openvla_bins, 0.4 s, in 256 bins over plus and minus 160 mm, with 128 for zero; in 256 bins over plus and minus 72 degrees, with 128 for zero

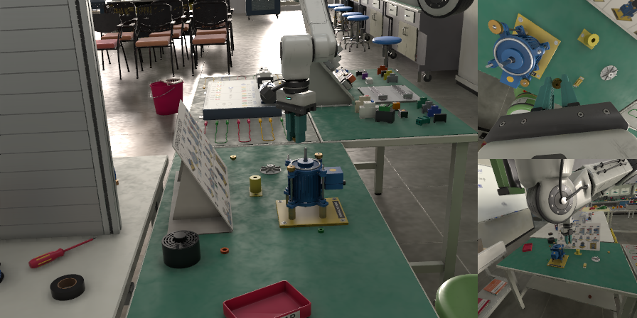R 148 -58 1408, 5 93 36, -66 -24 71, 18. Base. Camera 1369, -5 -93 -36

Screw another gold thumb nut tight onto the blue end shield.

111 145 94 125 88 113 0 128 128 128
